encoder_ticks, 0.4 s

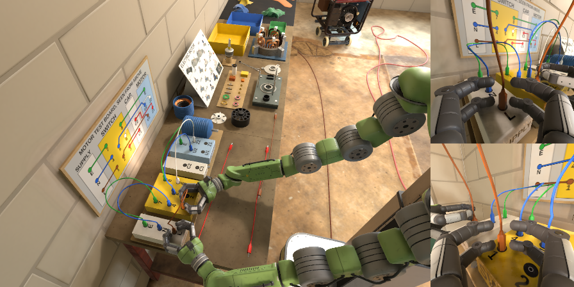R joints -13 30 16 26 126 -42 -20, 757 92 95, 71 71 -1, 71 -71 0, 24, tips 19 -20 131, 18 20 131, -18 19 131, -18 -19 131. L joints 17 18 34 20 119 -62 -5, 759 196 98, 82 -57 -2, -57 -82 0, 23, tips 19 20 131, 18 -20 131, -18 -19 131, -18 20 131. Torso joints 740. Base. Camera 498 532 1042, 16 -63 -76, -97 -24 -1
1904,2387,2228,2348,3487,1566,1821,24,19,-20,131,18,20,131,-18,19,131,-18,-19,131,2237,2258,2438,2272,3402,1343,1993,23,19,20,131,18,-20,131,-18,-19,131,-18,20,131,740,0,0,2048

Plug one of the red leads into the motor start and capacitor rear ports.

1956,2233,2395,2406,3313,1505,2013,21,19,-19,131,18,19,131,-18,19,131,-18,-18,131,2269,2187,2528,2293,3313,1291,2072,22,18,19,131,18,-19,131,-18,-18,131,-18,19,131,745,0,0,2048
